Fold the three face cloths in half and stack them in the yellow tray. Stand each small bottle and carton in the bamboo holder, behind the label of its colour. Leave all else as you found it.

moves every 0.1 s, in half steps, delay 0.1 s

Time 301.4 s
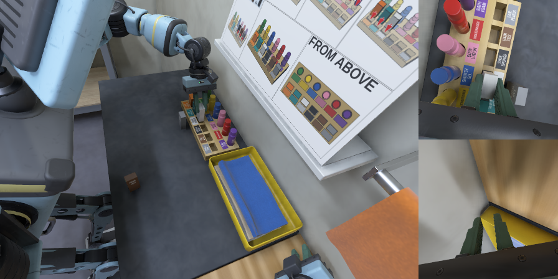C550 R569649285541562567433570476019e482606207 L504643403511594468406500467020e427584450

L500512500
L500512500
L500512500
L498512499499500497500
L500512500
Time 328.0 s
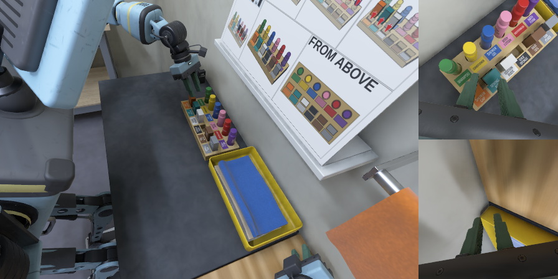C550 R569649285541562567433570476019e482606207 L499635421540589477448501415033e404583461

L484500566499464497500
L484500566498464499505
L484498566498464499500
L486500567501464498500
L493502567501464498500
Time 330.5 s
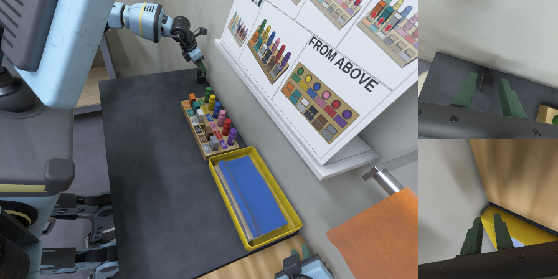C550 R569649285541562567433570476019e482606207 L505644478544587522543501410038e404589462

L498530499500502500500
L500528500e503504499
L500520500
L501510498
L500504500
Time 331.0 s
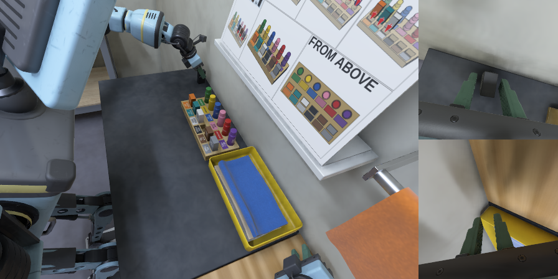C550 R570649285541562567433570476019e482607207 L505651478544587521542501409038e404591462

hold
hold
L500500500500500500496
hold
L500500500500500500496
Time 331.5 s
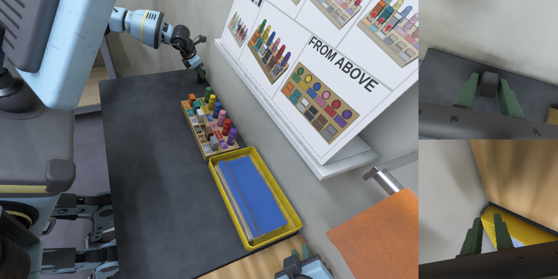C550 R569649285541562567433570476019e482606207 L505652478544587521542501409034e404591462

hold
L500500500500500500496
hold
L500500500500500500496
hold
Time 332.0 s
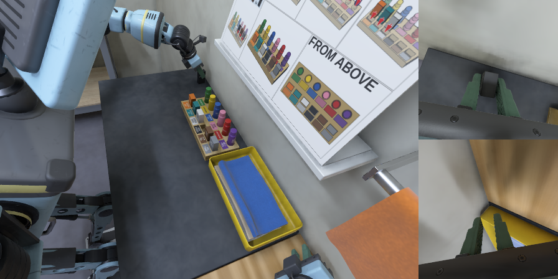C550 R569649285541562567433570476019e482606207 L505652478544587521542501409021e404591462

L500500500500500500496
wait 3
L500500500500500500496
hold
hold
L500492500
L499480497
L494464491500504500500
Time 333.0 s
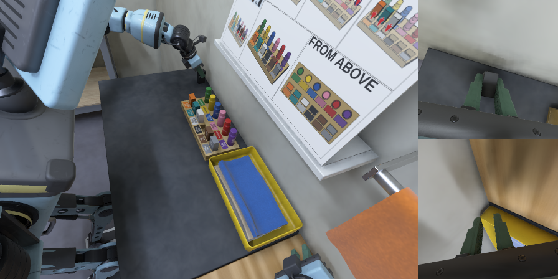C550 R569649285541562567433570476019e482606207 L505651478544587521542501409020e404591462

L485452486500508500500
L476446475497516501500
L471446464497522501500
L470454457500526500500
L473464449500530500500
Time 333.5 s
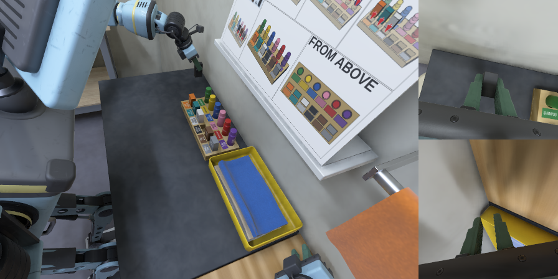C550 R569649285541562567433570476019e482606207 L500638472546587515532500405020e397588464

L478476445500534500500e476494504
L482484443500536500500e484494502
L483486441499536502500
L483488441499534502500
L487486442498534499500
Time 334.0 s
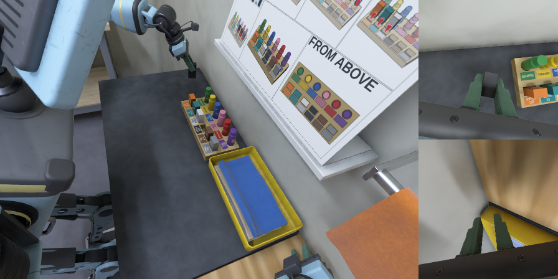C550 R569649285541562567433570476019e482606207 L494632457548588501500501400020e390587465

L490488441498536499500
L501494439500536500500
L512498437500536500500
L519500434499536502500e536490492
L522500436500534500500e540488490
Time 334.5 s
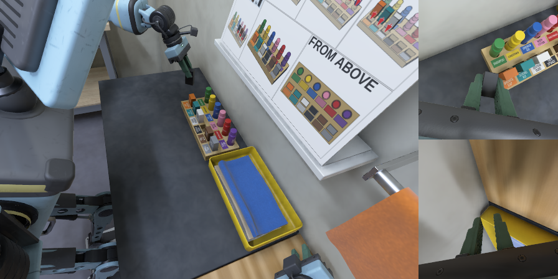C550 R569649285541562567433570476019e482606207 L493629440546588484467500406020e392587465

L521500438500534500500e543494489
L520500436500534500500e546496487
L522500436500536500500e545496486
L522500436498536499500e549498484
L520500436498534499500e550500482
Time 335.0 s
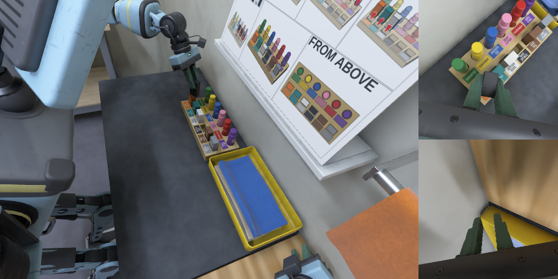C550 R569649285541562567433570476019e482606207 L499629422538588470437500422020e404585461

L521500438500534500500e549498479
L521500438500536500500
L520500436500536500500
L518500438500534500500
L518504443500532500500
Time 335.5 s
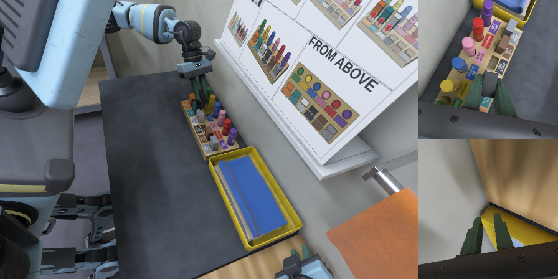C550 R570649285541562567433570476019e482606207 L504629405525588459415500448020e418585455

L518510450498524499500
L515522462500516500500
L509528475
L505534489
L502534497e503508499
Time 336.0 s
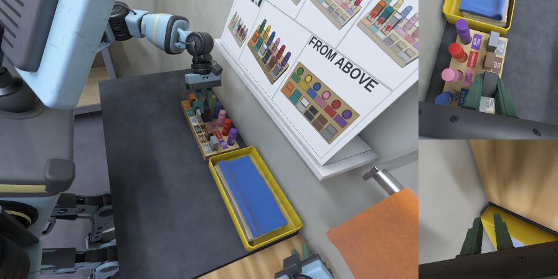C550 R570649285541562567433570476019e482606207 L509634392516588455406499466020e429587449

L500532500
L500522500
L500516500
hold
hold
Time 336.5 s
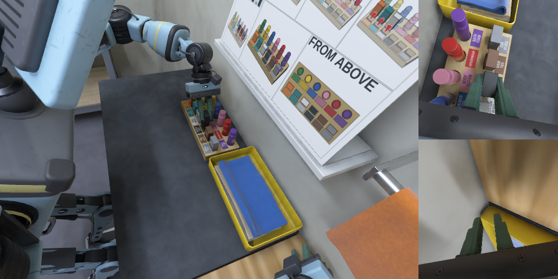C550 R569649285541562567433570476019e482606207 L509641392516588455406500466020e429590449

L499500502
hold
hold
hold
L500502500
L498506499500502500500
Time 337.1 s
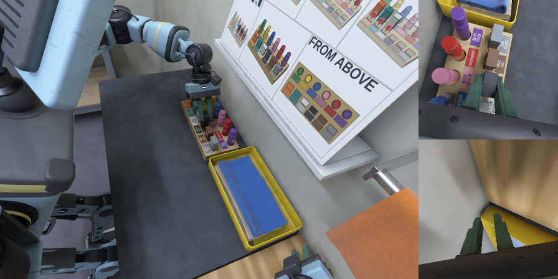C550 R569649285541562567433570476019e482606207 L509641392516588455406500466020e429590449

L499508497
L501510498
L500512500
L499512502
L500510500499500497500
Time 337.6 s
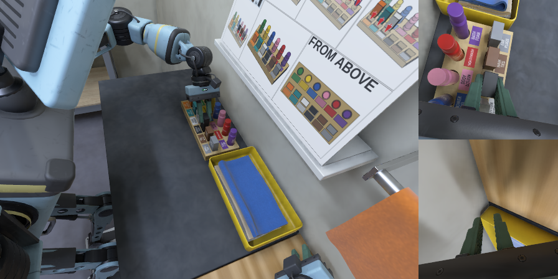C550 R569649285541562567433570476019e482606207 L509644392516588455406500466020e430591449

L500510500
L500510500500500500500
L500510500
L500512500
L500512500
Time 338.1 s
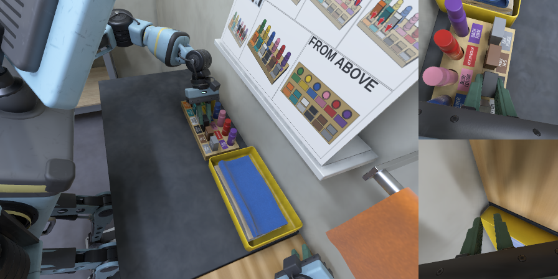C550 R569649285541562567433570476019e482606207 L509647392517587454406500466020e429593449

L500510500
L500506500
L500504500
L500504500
L500504500
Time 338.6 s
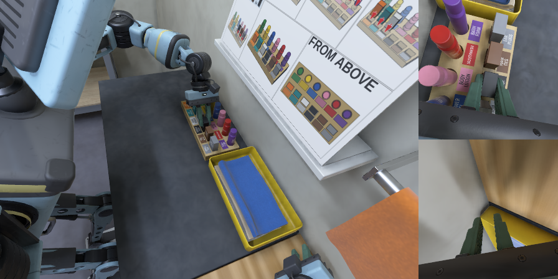C550 R569649285541562567433570476019e482606207 L509649392516587454406500466020e430594449

L500504500
hold
L500502500
L500502500
L500504500
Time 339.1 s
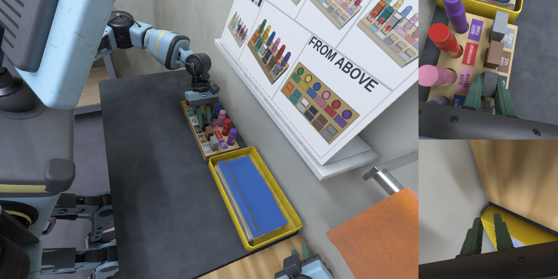C550 R569649285541562567433570476019e482606207 L509650392516587454406500466020e430594449

hold
hold
L500502500500500500510
hold
hold
hold
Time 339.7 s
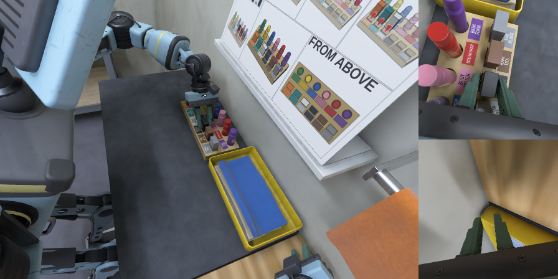C550 R569649285541562567433570476019e482606207 L509650392517587454406500466030e430595449

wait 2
R496496500 L499492502
R491494496 L499482502
R483490494 L498468503
R476484489 L497460505
R469480489 L490458505
R465476487 L478458505e480474509
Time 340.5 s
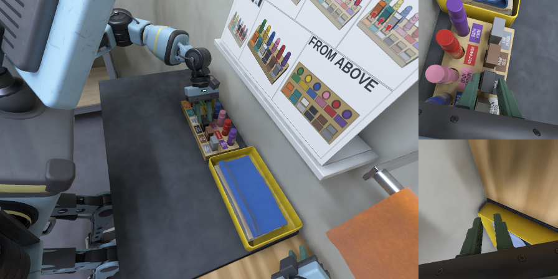C550 R566647283541562567433570476019e479605205 L508644393517587454406500466030e429592450

R458472485 L462462504
R451468483500500500515 L450466504500500500512
R451466483 L446470503
R451468483500498500531 L446472503499498502530
R456472484 L450476504499494502500
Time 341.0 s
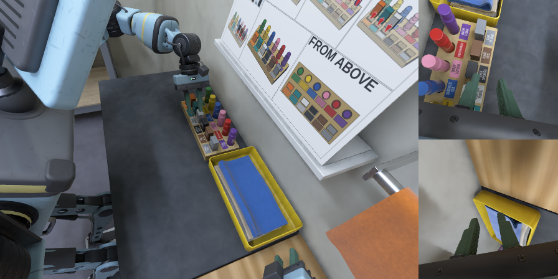C550 R554639279542562567433571476035e469603197 L498634394517587455406501466030e420587455

R458474485500500500527 L451478506500492500540
R459476486 L451480506502492501540
R462476485500500500528 L452482507501492503540
R462476485 L454482509499490502532e453488515
R460478484499498502521 L455484507500490500531
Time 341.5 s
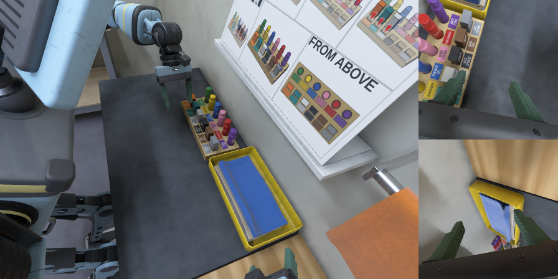C550 R543632275542562567433571476089e459602191 L484628396520588456409500459079e407585460

R462478485 L453484506500490500500
R465478484500500500500 L455484507499492502500
R473482490 L468486506499494502500
R481490493 L479490503500496500500
L490496501
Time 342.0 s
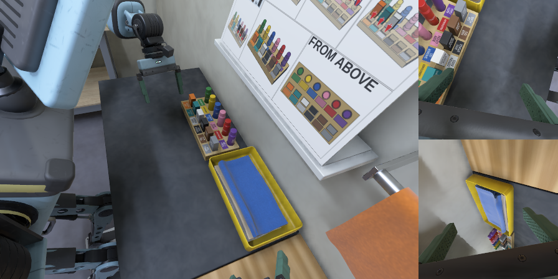C550 R533626271541562567433571476110e450601187 L472624398524587458413500452110e395584463

R498498499
hold
hold
hold
hold
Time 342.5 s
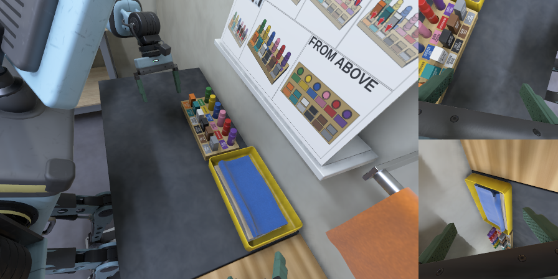C550 R532625270541562567433570476110e449601186 L471623398524588458413500451110e394584464

hold
hold
hold
hold
hold
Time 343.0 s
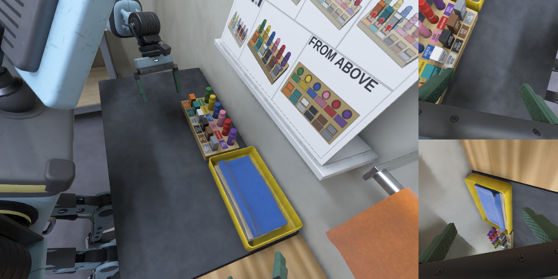C550 R532625270541562567433570476110e449601186 L471623398524588458413500451110e394584464

done
